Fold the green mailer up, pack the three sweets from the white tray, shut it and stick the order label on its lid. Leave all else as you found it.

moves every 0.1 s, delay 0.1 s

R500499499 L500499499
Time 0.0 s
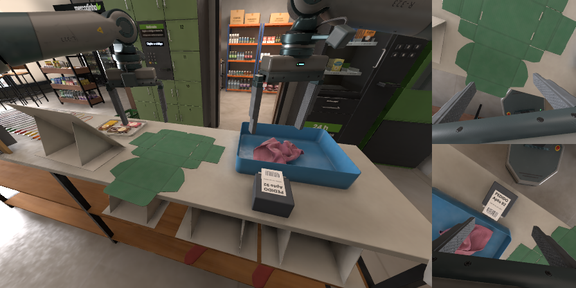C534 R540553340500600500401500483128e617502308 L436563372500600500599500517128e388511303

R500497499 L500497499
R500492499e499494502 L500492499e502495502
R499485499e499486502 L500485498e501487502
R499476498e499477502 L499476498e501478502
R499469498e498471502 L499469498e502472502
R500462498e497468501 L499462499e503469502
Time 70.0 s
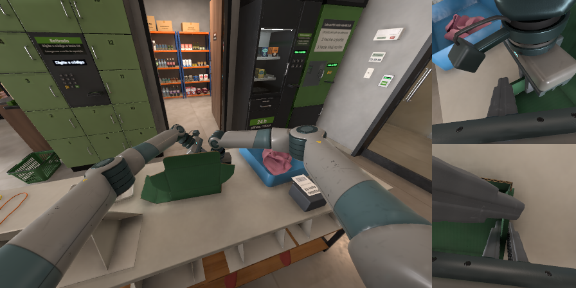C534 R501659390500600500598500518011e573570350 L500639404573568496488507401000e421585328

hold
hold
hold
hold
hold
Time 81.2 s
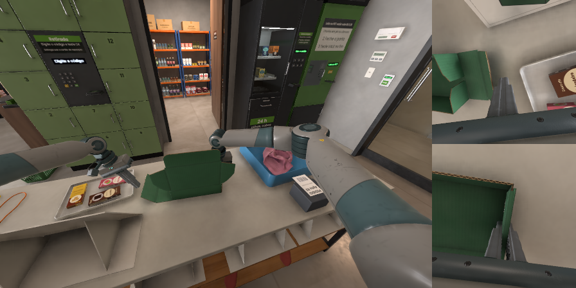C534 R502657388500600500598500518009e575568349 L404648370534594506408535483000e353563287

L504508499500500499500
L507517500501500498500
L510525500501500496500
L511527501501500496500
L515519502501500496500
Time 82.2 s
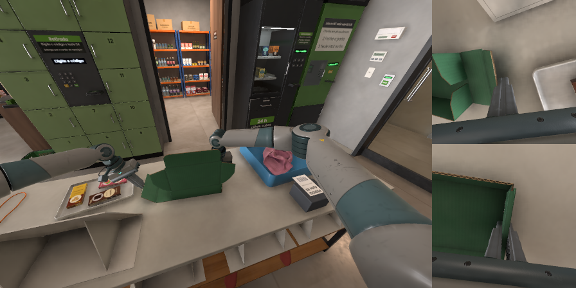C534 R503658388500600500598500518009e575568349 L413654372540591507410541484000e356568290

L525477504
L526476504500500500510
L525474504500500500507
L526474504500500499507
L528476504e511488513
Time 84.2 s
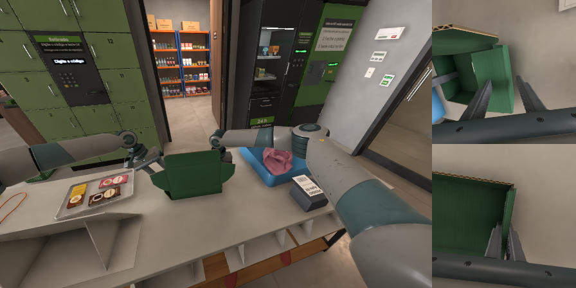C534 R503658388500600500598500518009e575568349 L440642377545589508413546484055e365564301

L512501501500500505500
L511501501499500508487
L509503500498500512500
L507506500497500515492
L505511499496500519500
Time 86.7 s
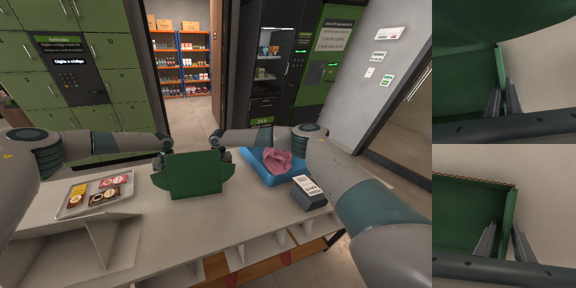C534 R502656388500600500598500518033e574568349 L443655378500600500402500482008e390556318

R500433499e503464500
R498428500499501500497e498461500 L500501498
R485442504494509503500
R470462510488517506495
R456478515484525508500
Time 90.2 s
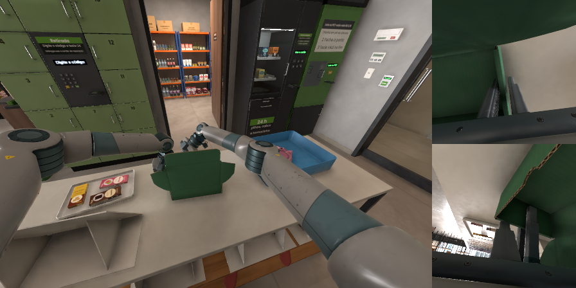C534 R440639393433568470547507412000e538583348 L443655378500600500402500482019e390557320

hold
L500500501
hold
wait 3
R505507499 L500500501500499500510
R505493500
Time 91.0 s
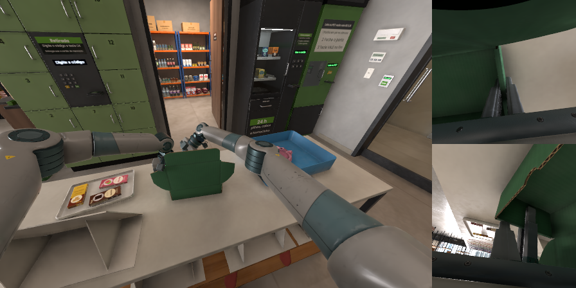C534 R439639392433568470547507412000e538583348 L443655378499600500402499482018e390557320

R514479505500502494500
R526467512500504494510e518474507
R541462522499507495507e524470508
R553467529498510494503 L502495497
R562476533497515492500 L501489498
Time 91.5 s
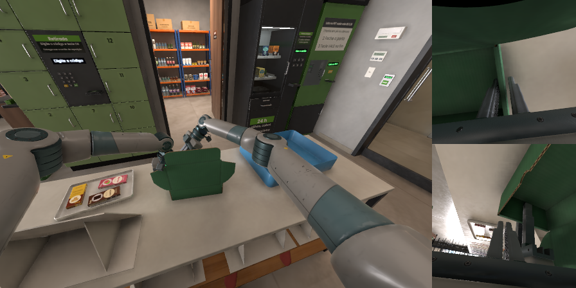C534 R451629398437573474540502408010e547575349 L443655377499600500402500482020e390556318

R565482532496519491508 L500481499
R569489526495524488500 L500473500
R571492519494528487509e559479500 L500470500e500485498
R573496513493532485500e561476497 L500476499e501488499
R573497510492534484508e558472494 L500485499500501500480e502492500
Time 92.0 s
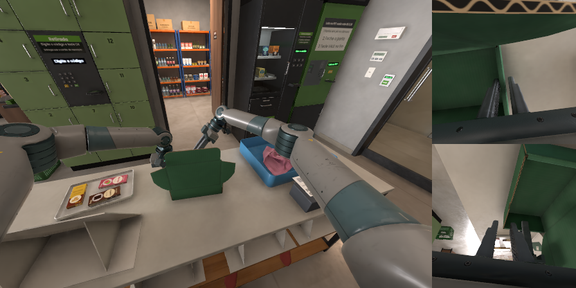C534 R477625407443581489507491401035e568567349 L443646378500600500402500482020e389551317

R574500507491535483500e552471491
R574501507491536483508
R574501506491536483500
R575500505492536483509 L500499498500498500500
R576499504492536483500e528473490 L503500491500491500500
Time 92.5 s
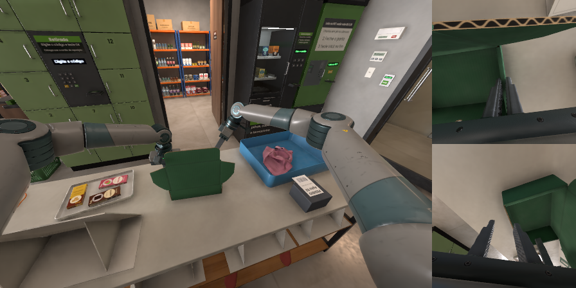C534 R502626410457590501464484408052e587556345 L443646378500600500402500482008e389550317

R576498504492536483508e523473490 L505500483500484500500
R576496504491536482500e516475491 L508500477500478500500
R575493504491536482508e510477493 L509500473500475500500
R574490504491536482500e505480495 L511500473500473500500
R574487504492535482508e502480496 L513500473499473500500
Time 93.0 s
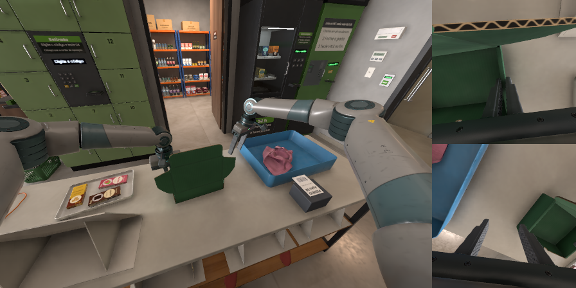C534 R530624412480598505423488437068e596546341 L446646370500600501409500458008e387548316

R571486503492534483500e499483497 L515500474499472500500
R565485503493532484500e496486498 L517499475499473500500
R547488501495523489500e495493501 L518499476500473500500
R527492500497514493500e494498502 L519499478500473500500
R512496499e493500504 L521500479500472500500
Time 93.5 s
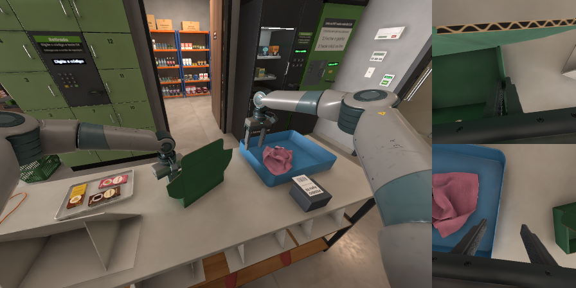C534 R552620413498600500405499470076e597540340 L452646362499600500430500428008e388545316

L522500481500472499500
L523500483500472500500
L524499484500473500500
L526499486500473500500
L526499488500473500500
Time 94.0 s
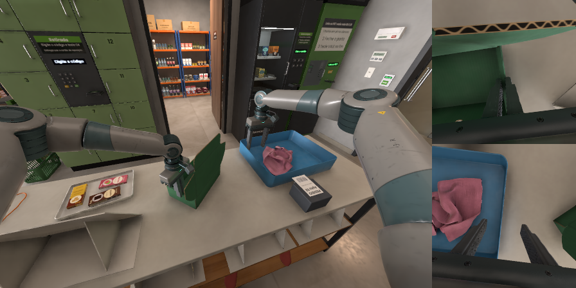C534 R554620413500600500404500472076e597540340 L461646355500600500460500408008e392543318

L527499490500472500500e523498510
L527500492500472500500e524498510
L528500494500473499500e525499510
L528500496500473499500e524499509
L528500498500473499500e527501510
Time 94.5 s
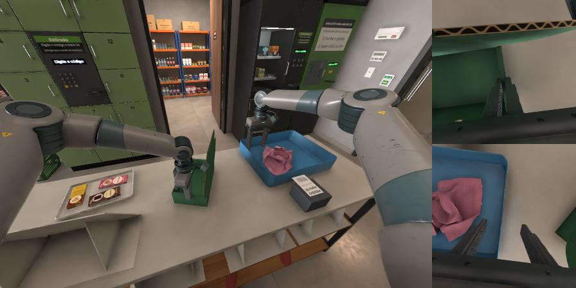C534 R554620413500600500404500472076e597540340 L472646353500600500499500400008e401541321

L528499500500473500500e526500509
L528499502500473500500e527502509
L527499504500473500500e527504509
L527500506500472499500e527502508
L526499508500472499500
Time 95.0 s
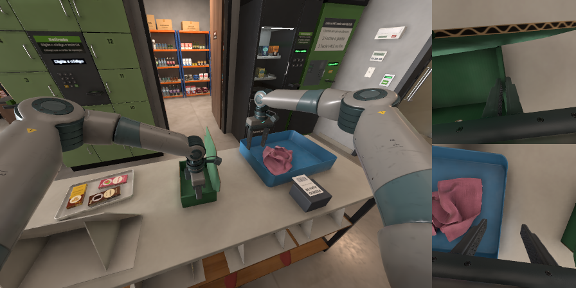C534 R553620413500600500404500472076e596540340 L482646354499600500530500405008e411541324

L525500510500472500500
L524500512500473500500
L523500514500473500500
L522500515500473500500
L521500517500473500500
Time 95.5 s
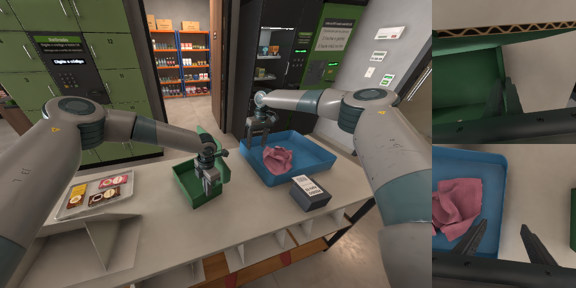C534 R553620413500600500404500472076e596540340 L491646359500600500562500422008e421542327

L520500518501473500500e527507505
L517500520501473500500e526505504
L516500521501472500500
L514500522500472500500
L513500523500472499500
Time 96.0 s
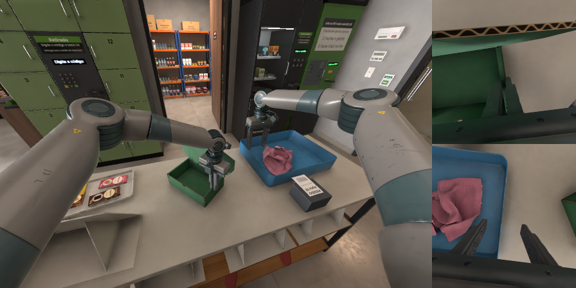C534 R553620413500600500404500472076e596540340 L498646367499600500586500449008e430543328

L511500524500473500500
L509500525500473500500
L507500525501473500500e523510502
L505500526501473500500
L503500526501472500500
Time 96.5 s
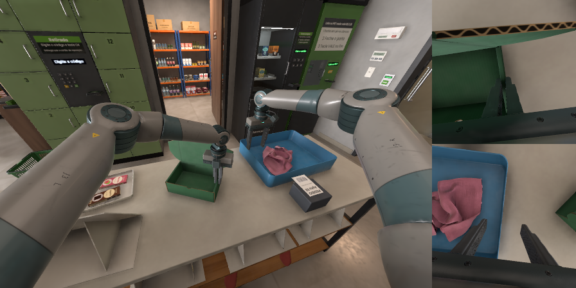C534 R553620413500600500404500472076e596540340 L502646377499600500599500485008e438546329

L501500527501472500500
L499500527501472500500
L497500526501473500500
L497500523501477500500
L497499518501481500500
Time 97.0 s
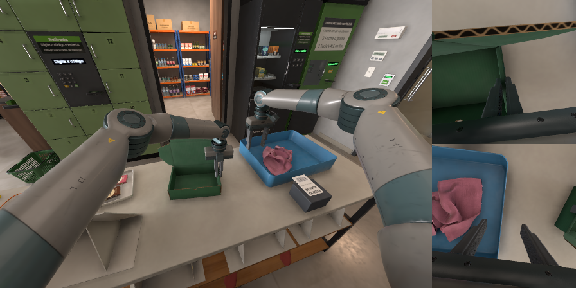C534 R553620413500600500404500472076e596540340 L502645387500600499598501520008e445551329

L497499512501487500500
hold
hold
hold
hold
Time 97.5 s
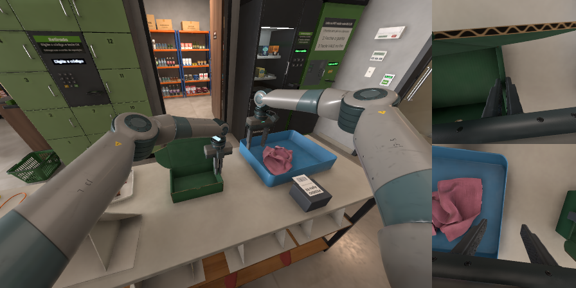C534 R553620413500600500404500472076e596540340 L501645390500600499596501528008e446552329

hold
hold
R498499498 L499500499
L498500499
R497499498
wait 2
L498500499
hold
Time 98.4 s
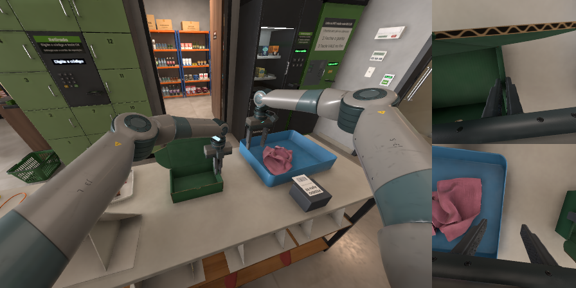C534 R553620413500600500404500472076e596540340 L501645390500600499596500528008e446552329

hold
R494495500501486502495 L498500499501500500516
R489491501502473505490 L498497498e503498500
R484487501503461508500 L496481493501499500500e496484499
R483485501503456509496 L492463485500497500504e485468496
R482484501503454509500 L477458475500490500500e467459495
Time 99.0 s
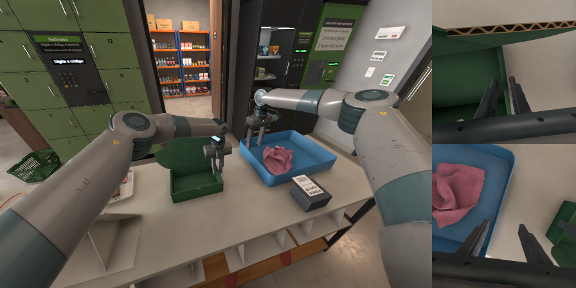C534 R549618413493600501418495443062e597541339 L501642388500600500596500529028e444548329

R481484500503454509495 L460466468500483500504e450458492
R480485500503454509500 L444478463500477500500e439460489
R480486500504454509495 L435486462500474500504e435463485
R481485501504453510500 L430491462499473500500e435468482
R482485500504453510495 L428494464499472499504e437473480
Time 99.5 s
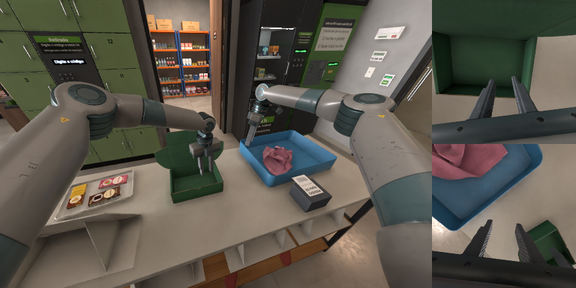C534 R542612414481598497471491405047e596543341 L480633375500600501583500556040e423531324

R483485500504453510500 L426497468499472499500e434485479
R483486499503455509500 L424499473499472500504e432496478
R485487499503462507500 L423501476499472500500e429508477
R488490498502471506500 L422503478499472500505e429513474
R492494498502482504500 L422504479499472500500e432513471
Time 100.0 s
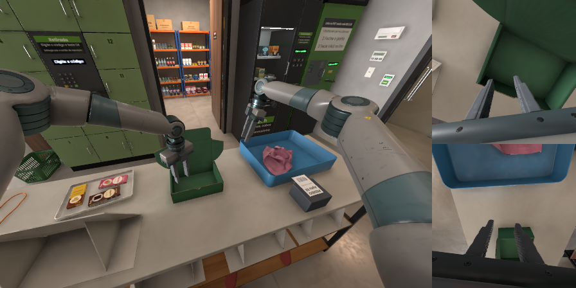C534 R537607415474596488523494403047e589546344 L451633366500600500557500582049e397528315

L422504481499472500504e434518469
L422503485499472500500e440517468
L422503490500472500504
L422502497500472501500e453518470
L422501504500473501504e458522472
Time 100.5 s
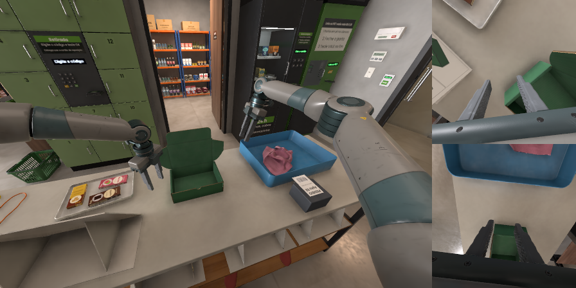C534 R536607415474596488528496404047e588546344 L422634363500600500524500597061e373533303

L423500510500473501500e466521476
L422500513500472501504e473518480
L422500514500472500500e479514483
L422501513500472500504e483512486
L423504508500472500500e481519485
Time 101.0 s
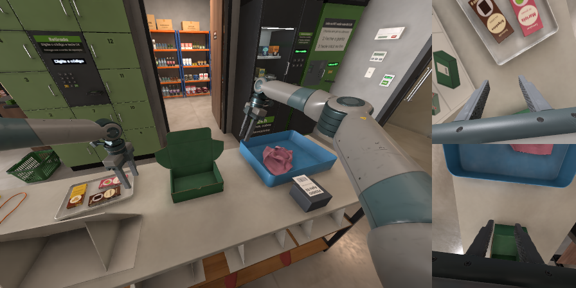C534 R536607415474596488528496404047e588546344 L393635368501600500488500599069e362539294

L424509501500472501504e479523482
L425514493500472501500
L429518487501473501500
L442516485501478501500
L458512487501484501500
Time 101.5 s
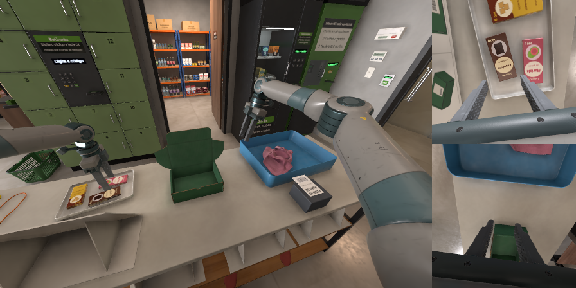C534 R536607415474596488528496404047e588546344 L367640366501600500455500590073e353546286

L476507491
L488503495
hold
hold
hold
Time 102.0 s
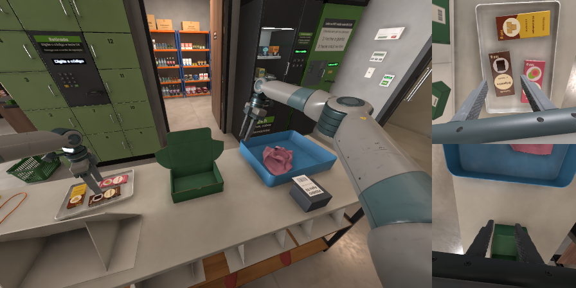C534 R536607415474596488528496404047e588546344 L362642364500600500451500587073e351548283

hold
hold
R502499498 L502498499
hold
hold
L502498499
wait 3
L501517499500500500497
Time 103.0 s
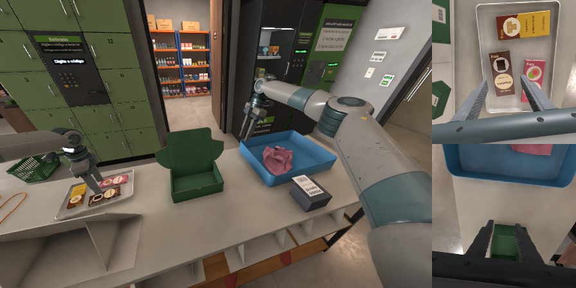C534 R537607415474596488528496404047e589546344 L363642364500600500451500587073e351548283

L501534498e505517511
L501545498
L501544498
L501532499
L501521498
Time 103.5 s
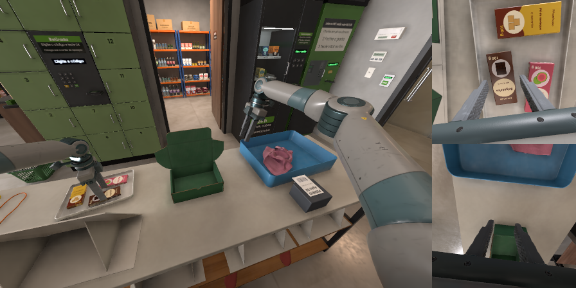C534 R537607415474596488528496404047e589546344 L363655364500600500451500587070e352554286

L501511498
hold
hold
hold
hold
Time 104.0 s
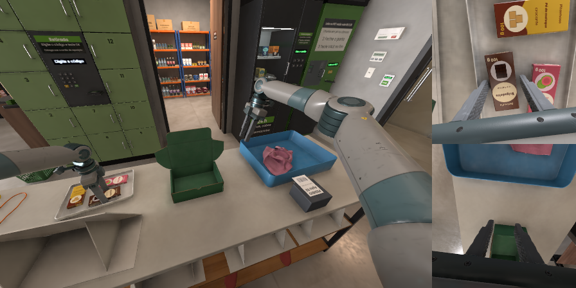C534 R537607415474596488528496404047e589546344 L363659364500600500451500587070e352556286

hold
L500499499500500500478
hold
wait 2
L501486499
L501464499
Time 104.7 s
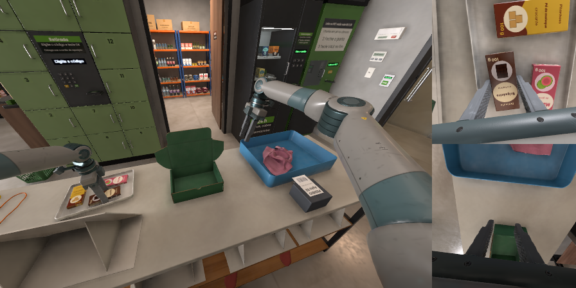C534 R537607415474596488528496404047e589546344 L363658364500600500451500587055e352556286

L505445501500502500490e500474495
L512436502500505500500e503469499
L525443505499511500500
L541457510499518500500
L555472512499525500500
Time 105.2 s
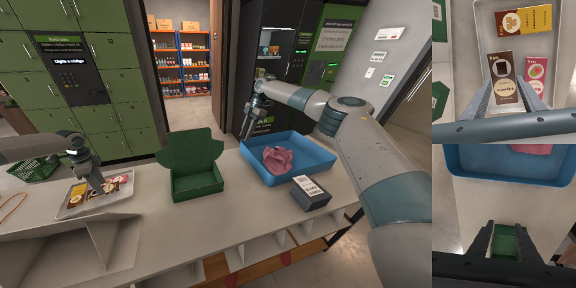C534 R537607415474596488528496404047e589546344 L367640365500600500456500590048e353546285

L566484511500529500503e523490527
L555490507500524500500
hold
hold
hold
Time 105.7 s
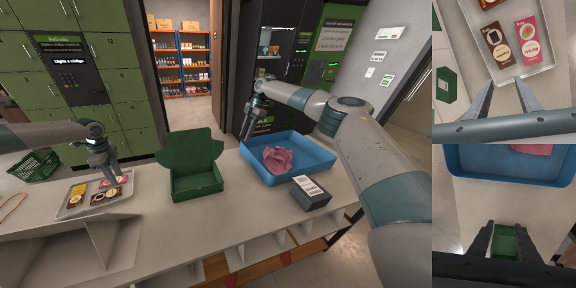C534 R536607415474596488528496404047e588546344 L385634368500600500484500599048e358542291

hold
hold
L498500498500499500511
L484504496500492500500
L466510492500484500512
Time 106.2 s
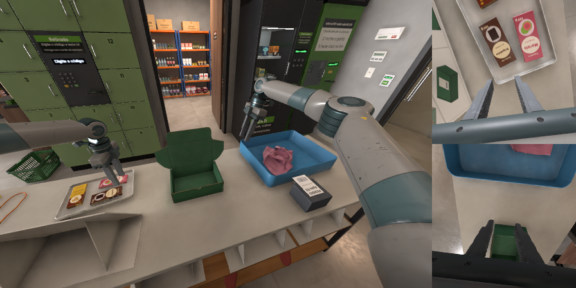C534 R537607415474596488528496404047e588546344 L385635368500600500483500599059e358543291

L451515490500477500500
L446517488500475500504e486513485
L452515490501478500500e489510488
L464511491501483500500
L478506494
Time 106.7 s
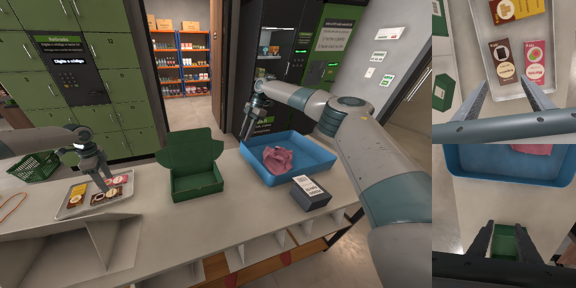C534 R537607415474596488528496404047e589546344 L369640365501600500458500591075e353546285

L489502497500494501500
L496500498
L499499499500499501500
L501499499
hold
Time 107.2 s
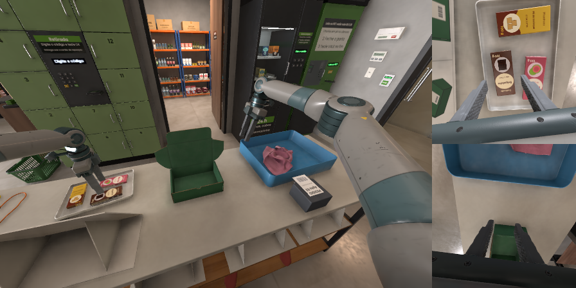C534 R537607415474596488528496404047e589546344 L365641364500600500452500588075e352547284

L501502499500500500495
L501517499500501500500
L501534499500502500500
L501543498
L500542499
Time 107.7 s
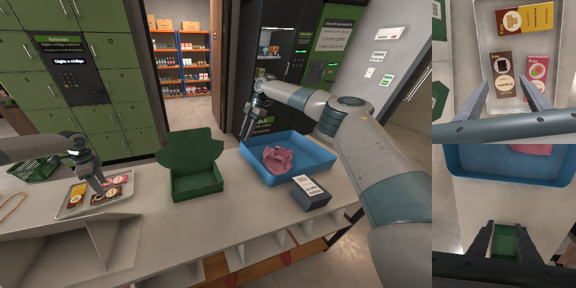C534 R537606415474596488528496404047e588546344 L365649364500600500453500588070e352551285

L500532499
L501521499
L501511499
hold
hold
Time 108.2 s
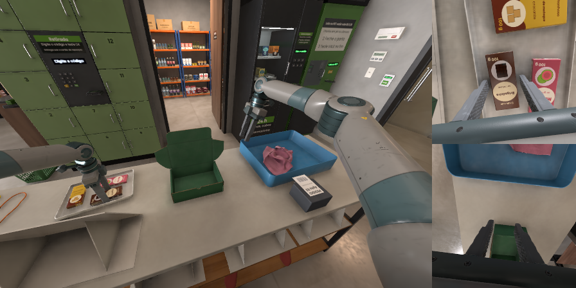C534 R537606415474596488528496404047e589546344 L365658364500600500454500589070e353556287

hold
hold
L501499499500501500478
hold
hold
L500499498500500500500
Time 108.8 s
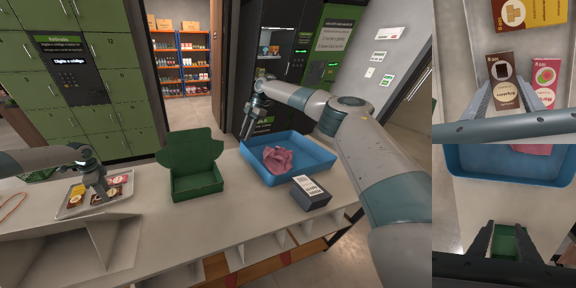C534 R537607415474596488528496404047e589546344 L365658364500600500454500589055e353556287

L500495498e503497504
L500476498e501487500
L502454499500500500490e500477497
L508439502500503500500e501471496
L518438503500507500500e505472502
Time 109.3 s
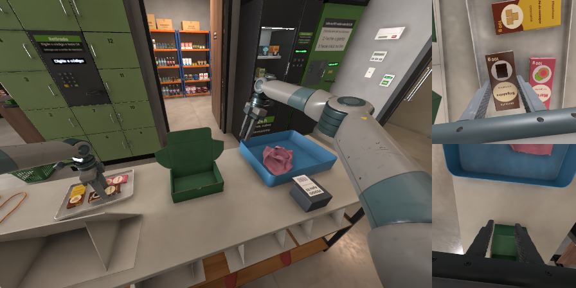C534 R537607415474596488528495404047e589546344 L366649364500600500455500589055e352550285

L533449508500514500500e511478510
L549463512500521500500e518482519
L562477512500527500500
L570486508500531500500
L575492499500533500500
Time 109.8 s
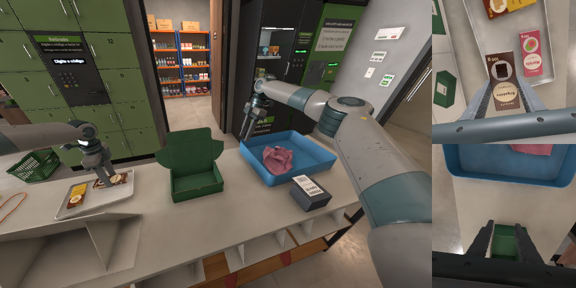C534 R537607415474596488528495404047e588546344 L382635368500600500479500598055e357543290

L577495491500534500500e521493522
L578497485500535500500
L578498482500534500500
L578499483499534499500
L577499487499534499500e531498529
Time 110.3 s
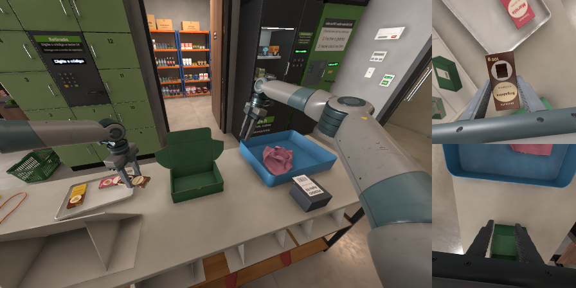C534 R537607415474596488528496404047e588546344 L411634364499600501523500597055e365540297

L576499494499533499500e537499533
L576499502500532500500e545499537
L575499512500531500500e551504540
L574500520500531500500e557507541
L574500527500531499500e561510540
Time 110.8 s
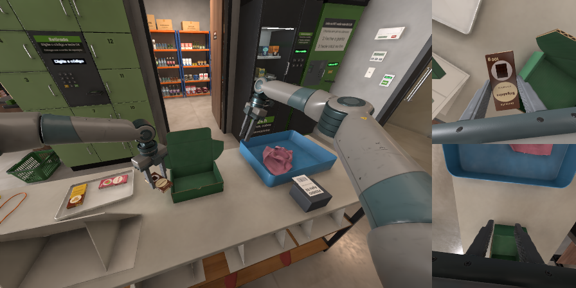C534 R536607415474596488528496404047e588546344 L439634366499600500561501579055e380540310

L573500529500531499500
L573500530501530499500
L573499531501530500500
L573500530501530500500
L571500529501529500500e573519525
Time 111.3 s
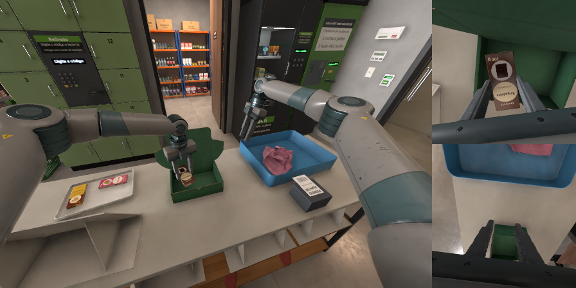C534 R536607415474596488528496404047e588546344 L470635378500600499589501545055e405545323

L557500523501523499500e560515518
L540499516501516499500
L522499509501509499500
hold
L502498500501502500500
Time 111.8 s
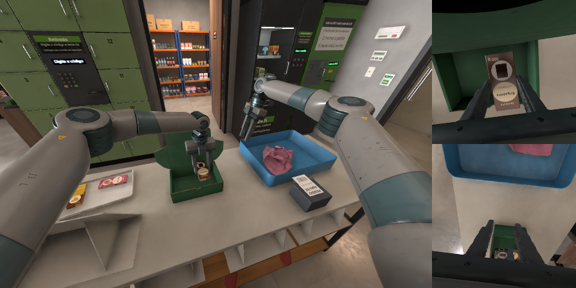C534 R536607415474596488528496404047e588546344 L482635384500600499596500528055e421548328

L500498499
hold
hold
hold
hold
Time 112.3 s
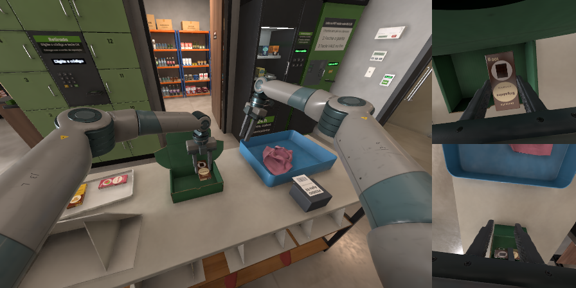C534 R536607415474596488528496404047e588546344 L482635384500600500596500528055e421548328

L498499499
hold
L498499499
L498499498
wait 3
L499521500
L498544502
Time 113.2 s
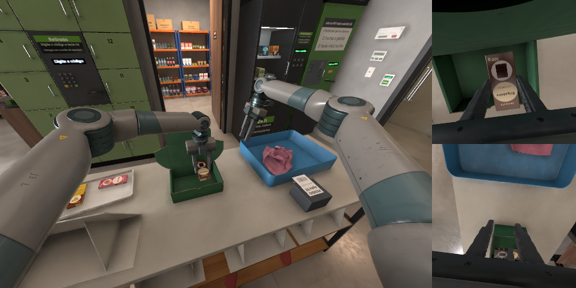C534 R536607415474596488528496404047e588546344 L482637384500600500596500528055e420548328

L498560502e510540505
L498560503
L499548501
L499534500
L499520499
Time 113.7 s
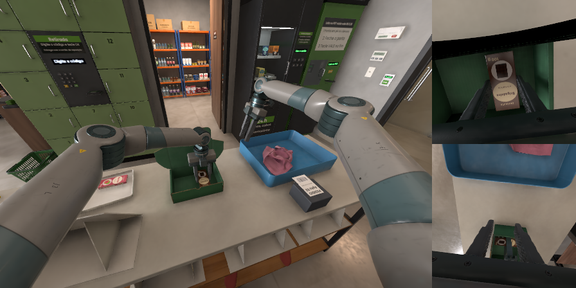C534 R536607415474596488528496404047e588546344 L482656385500600500596500528055e423561329

hold
hold
hold
hold
L499500499500500500511
hold
